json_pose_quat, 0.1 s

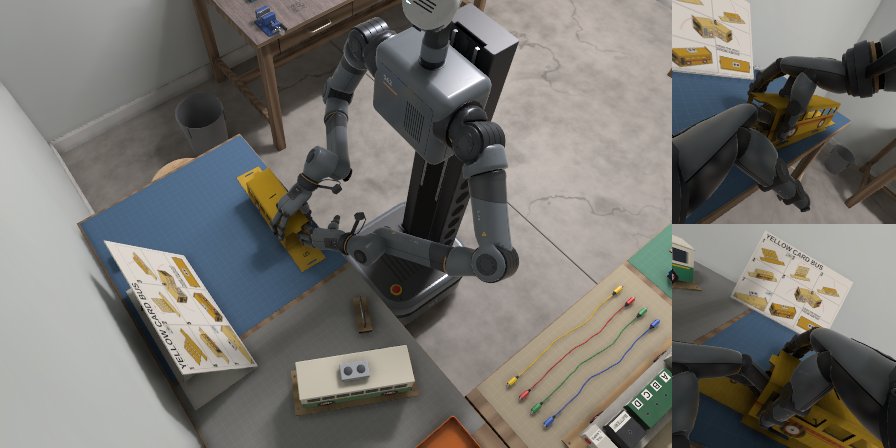R 483 -27 65, 21 21 -95, 98 -2 22, 87, tips 17 -7 123, 28 96 125, 6 96 125, -14 43 56. L 405 -13 40, -30 -79 -54, -93 37 -2, 96, tips 17 13 122, 29 -106 123, 6 -107 125, -18 -108 121. Base. Camera 815 710 1430, -28 -43 -86, -82 57 -2
{"right": {"position": [0.483, -0.027, 0.065], "rotation": [0.003, 0.698, 0.700, 0.151], "gripper": 0.087, "thumb": [0.017, -0.007, 0.123], "index": [0.028, 0.096, 0.125], "middle": [0.006, 0.096, 0.125], "ring": [-0.014, 0.043, 0.056]}, "left": {"position": [0.405, -0.013, 0.040], "rotation": [0.393, 0.487, -0.729, 0.279], "gripper": 0.096, "thumb": [0.017, 0.013, 0.122], "index": [0.029, -0.106, 0.123], "middle": [0.006, -0.107, 0.125], "ring": [-0.018, -0.108, 0.121]}, "base": [0.000, 0.000, 0.000]}

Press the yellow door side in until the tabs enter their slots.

{"right": {"position": [0.485, -0.030, 0.061], "rotation": [-0.038, 0.691, 0.697, 0.186], "gripper": 0.074, "thumb": [0.017, 0.000, 0.125], "index": [0.028, 0.091, 0.125], "middle": [0.006, 0.095, 0.125], "ring": [-0.013, 0.043, 0.057]}, "left": {"position": [0.405, -0.010, 0.034], "rotation": [0.440, 0.480, -0.701, 0.291], "index": [0.029, -0.107, 0.123], "ring": [-0.018, -0.104, 0.122]}}
